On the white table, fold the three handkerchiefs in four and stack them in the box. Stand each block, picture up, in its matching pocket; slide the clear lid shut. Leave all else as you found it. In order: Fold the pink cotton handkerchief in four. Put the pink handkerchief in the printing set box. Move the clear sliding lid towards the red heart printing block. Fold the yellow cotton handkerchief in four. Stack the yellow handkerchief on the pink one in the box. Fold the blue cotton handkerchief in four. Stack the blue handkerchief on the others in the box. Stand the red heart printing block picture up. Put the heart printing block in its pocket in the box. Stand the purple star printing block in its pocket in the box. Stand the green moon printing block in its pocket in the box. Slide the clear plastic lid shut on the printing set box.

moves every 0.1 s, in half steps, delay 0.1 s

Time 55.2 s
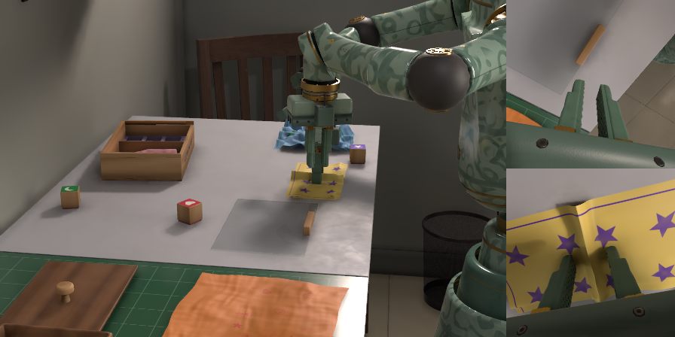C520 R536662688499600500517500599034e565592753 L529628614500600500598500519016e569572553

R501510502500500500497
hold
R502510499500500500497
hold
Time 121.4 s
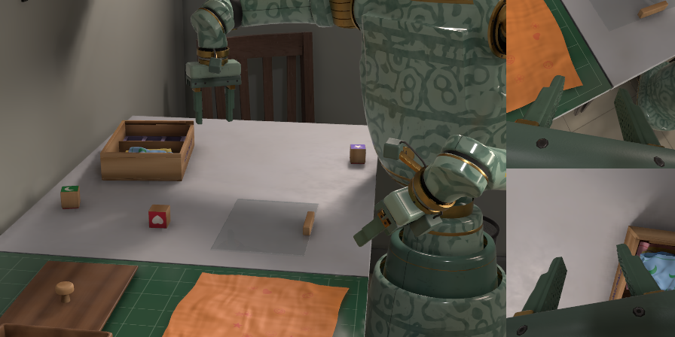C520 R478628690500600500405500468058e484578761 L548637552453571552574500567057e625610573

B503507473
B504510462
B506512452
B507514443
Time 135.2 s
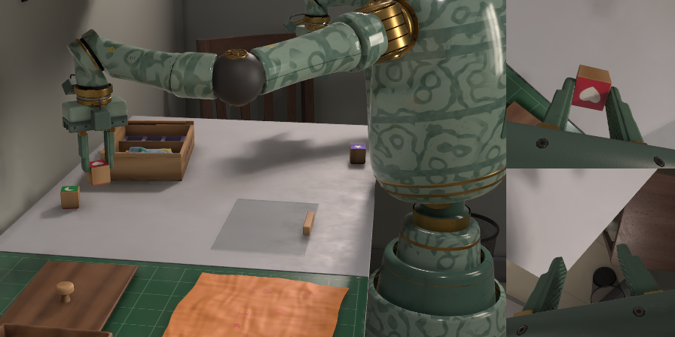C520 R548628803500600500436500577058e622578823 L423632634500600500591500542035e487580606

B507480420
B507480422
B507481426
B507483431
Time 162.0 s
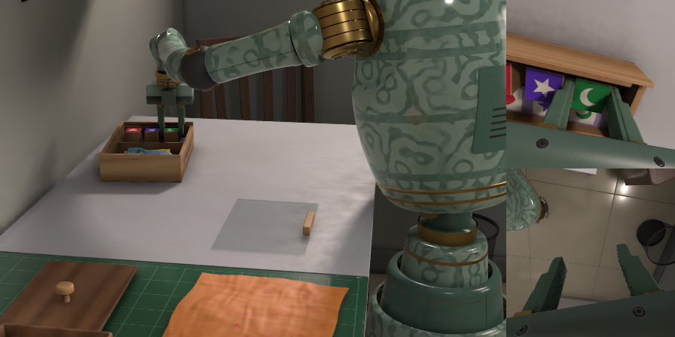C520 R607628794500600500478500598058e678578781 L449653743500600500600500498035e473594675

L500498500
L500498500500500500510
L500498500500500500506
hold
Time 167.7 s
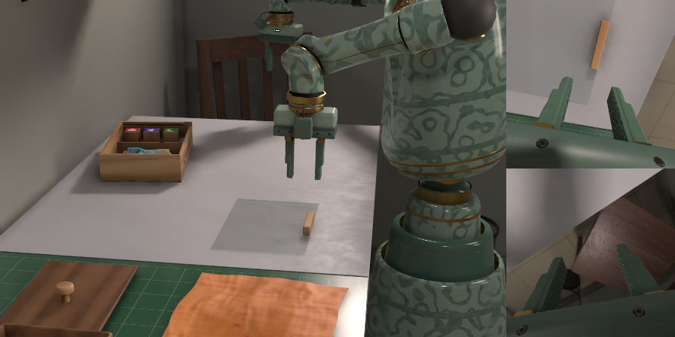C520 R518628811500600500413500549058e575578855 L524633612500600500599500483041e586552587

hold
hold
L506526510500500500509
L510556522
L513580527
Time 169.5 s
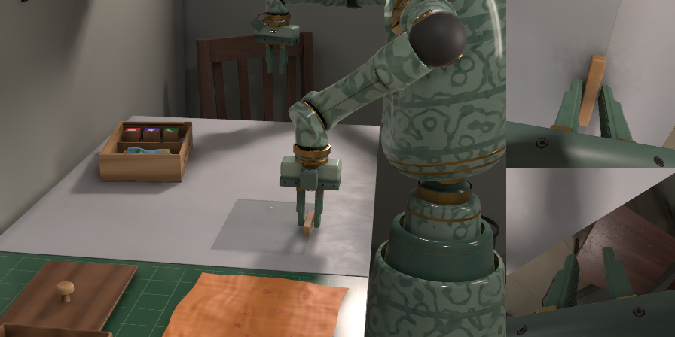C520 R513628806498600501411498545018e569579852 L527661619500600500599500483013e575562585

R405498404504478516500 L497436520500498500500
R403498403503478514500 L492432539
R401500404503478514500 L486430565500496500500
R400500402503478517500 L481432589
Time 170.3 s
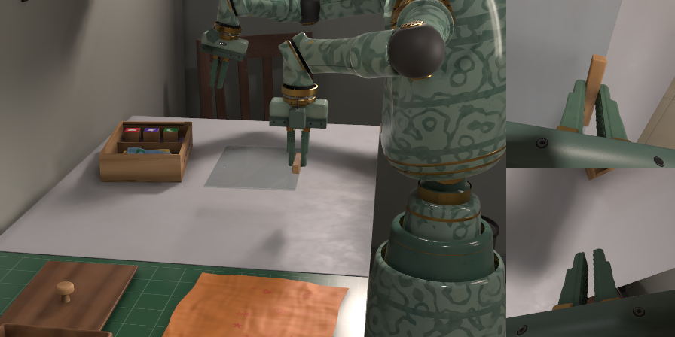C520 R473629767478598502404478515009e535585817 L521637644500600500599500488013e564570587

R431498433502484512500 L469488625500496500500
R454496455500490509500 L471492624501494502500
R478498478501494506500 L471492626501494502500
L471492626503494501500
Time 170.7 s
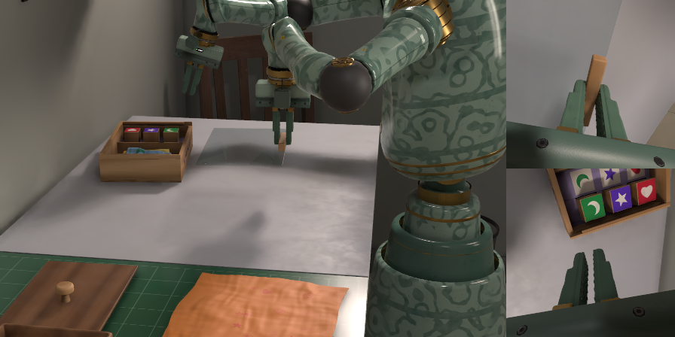C520 R458629752471596501404471503009e528585799 L514634671500600499600500491013e537586602

R500500500 L469494625
L471494624503496501500
L472492619502494499500e440504614
L474492610e455502605
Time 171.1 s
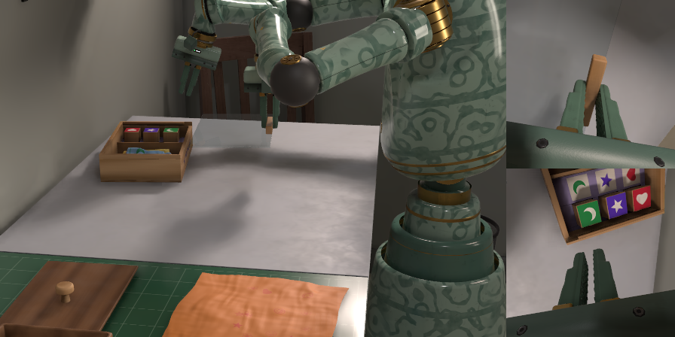C520 R457629751469595501405469502009e528585798 L506633700500600499600500495013e514589632

L480494584503496501500e472502582
L486496558
L492498527
hold
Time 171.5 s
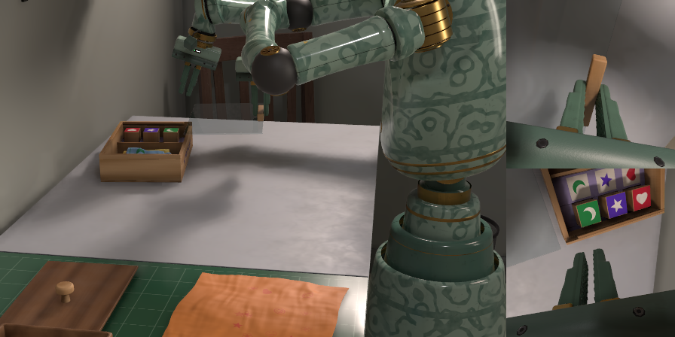C520 R457629751469595501405469502009e528585798 L503632716501600500600499497013e510589644

hold
hold
R492518502 L489524497494500501500
R481540504 L476550495489500501500
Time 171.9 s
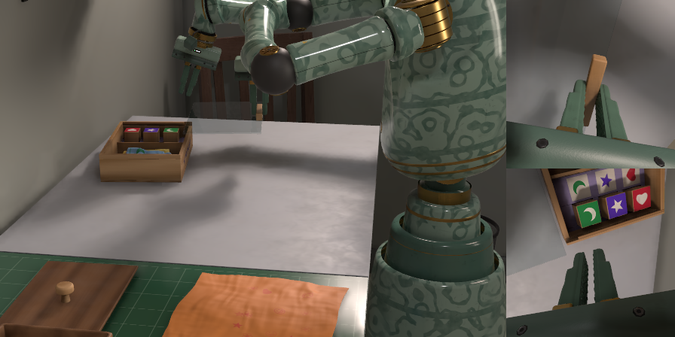C520 R457629751469595501405469502009e528585798 L502632717500600500600500497013e510589645

R476558502 L476562495
R474560503 L485556497
R484548500 L495534498499500503500
R492534502 L499512503
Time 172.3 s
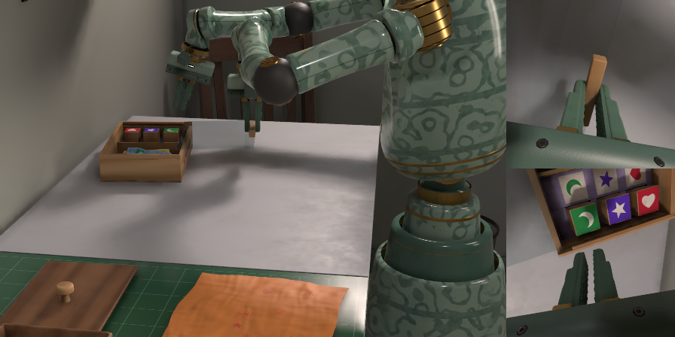C520 R452641752470595501405470502009e528590792 L498645716500600495600499497013e512597647

R497526502 L502500512
R498522501 L503498517
R500514500 L500500512502500499500
R502508499498500501500 L500502504504500500500
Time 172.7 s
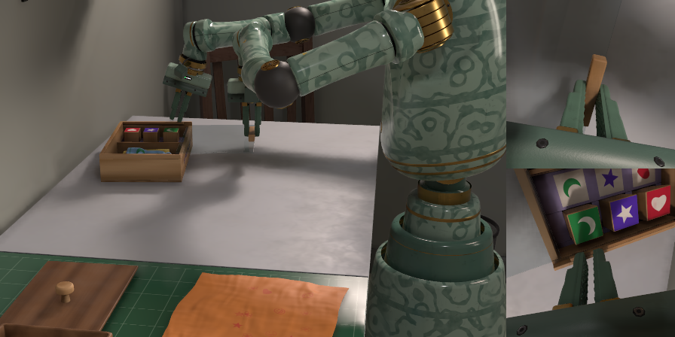C520 R451645752469595501405469502008e529592790 L498645718500600495600500498013e512597649

L499508498507500501500
L498508497509500500500
L497506495e510518490
L494500494502500499500
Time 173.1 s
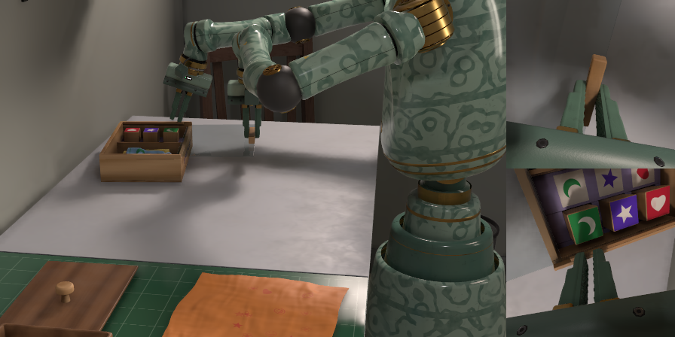C520 R451645752469595501405469502008e529592791 L498647718500600499600500498013e513599647

L485500497
L470500499
L456500499
L452498499
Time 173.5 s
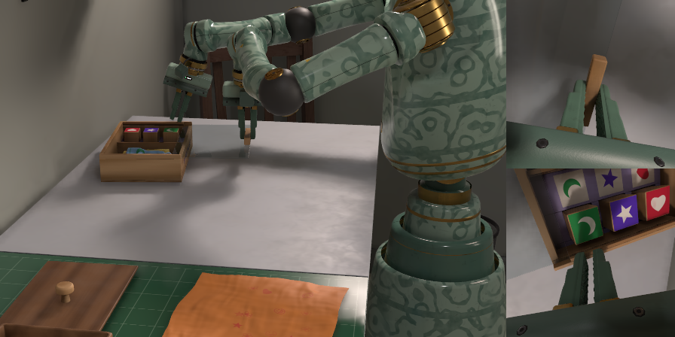C520 R451645752469595501405469502008e529592791 L494647717501600500600499497013e514600648

L467498498
hold
L496498497499498503500
hold
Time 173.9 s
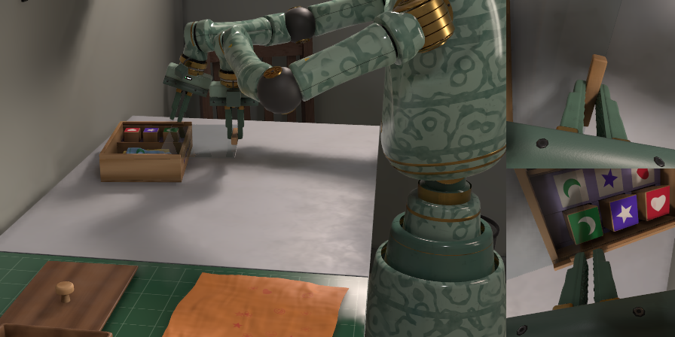C520 R451645752469595501405469502008e529592791 L488647717501600501600499497013e513600649

L495498498
L468498500
L438498500
L418498500499498503500
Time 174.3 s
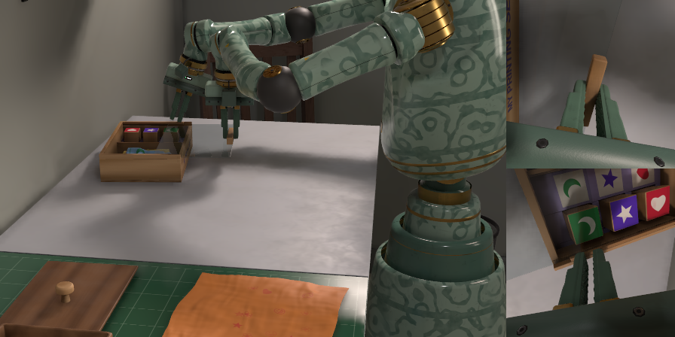C520 R451645752469595501405469502008e529592791 L484647717501600500600499497013e513600650

L410498502
L411498501
L423498502
L441498501
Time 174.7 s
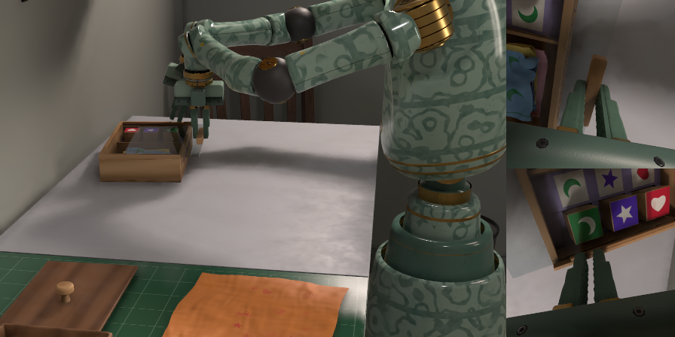C520 R451645752469595501405469502008e529592791 L465647718502600500600498498013e511597662

L459498500500500504500
L468498500
L470498500
L479496500499500503500
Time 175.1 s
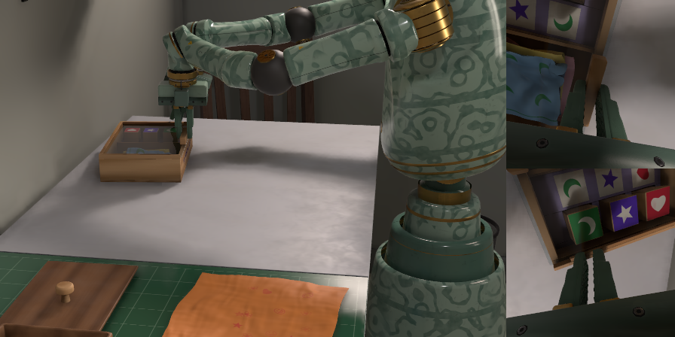C520 R451645752469595501405469502008e529592791 L458647718501600501600499497013e510594668

hold
hold
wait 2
R509478500499500498540 L496498500499496503523
R519444501499500498540 L496496500
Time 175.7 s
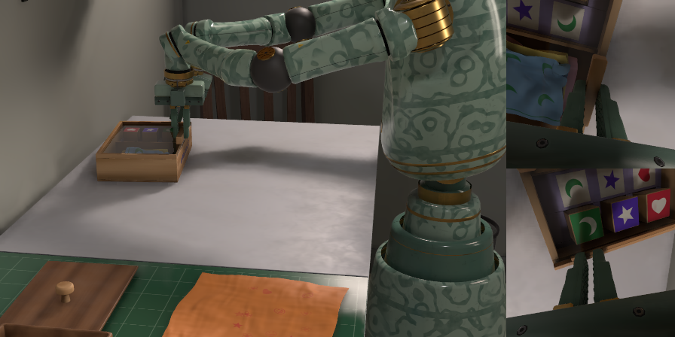C520 R451645752468595501405468502008e529592791 L457647718501600500600499496013e510594668

R541410500500500500540 L502478499
R565402498502500499529 L511460499
R565420498 L524448498
R547446502 L537442497
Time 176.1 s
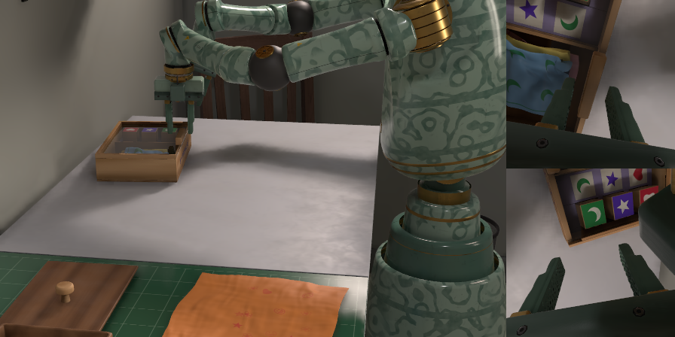C520 R460628752468595501405468502071e529586802 L458642718500600500600500498036e509592665

R525472500 L554436498
L563432497
L554444498
L538462499
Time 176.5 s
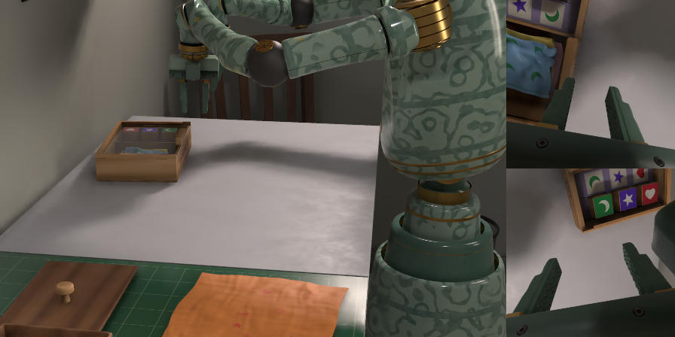C520 R465623752469595501405469502071e529585804 L468628717499600500600501498036e508586657

L521480500
L509492500
hold
hold
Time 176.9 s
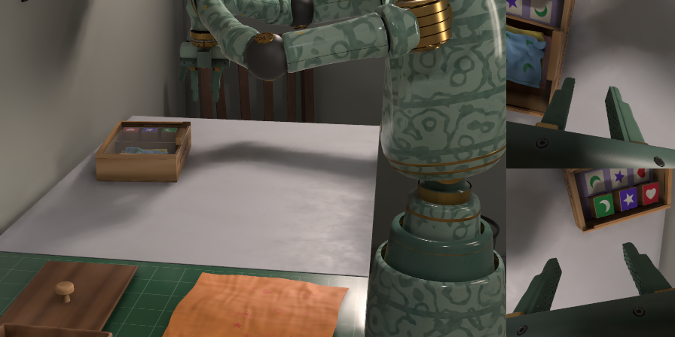C520 R465623752469595501405469502071e529585804 L472624717499600500600501498036e507584655

hold
hold
hold
hold
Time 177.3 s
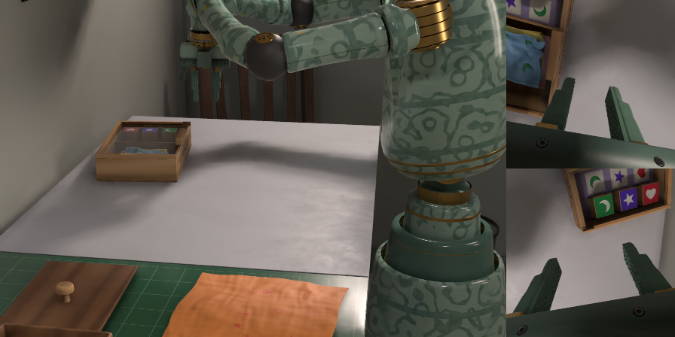C520 R465623752469595501405469502071e529585804 L472624717500600500600500498036e507584655

hold
hold
hold
hold
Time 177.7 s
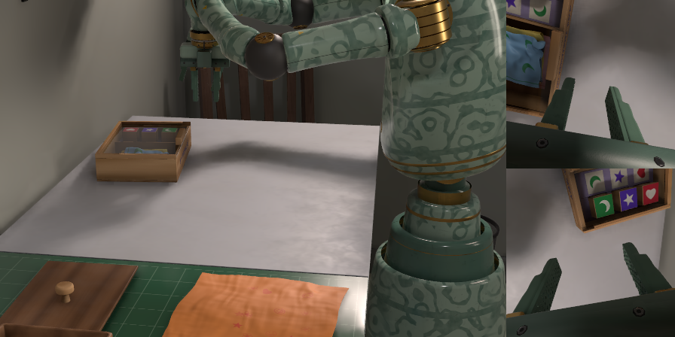C520 R465623752469595501405469502071e529585803 L472624717500600500600500498036e507584655

done
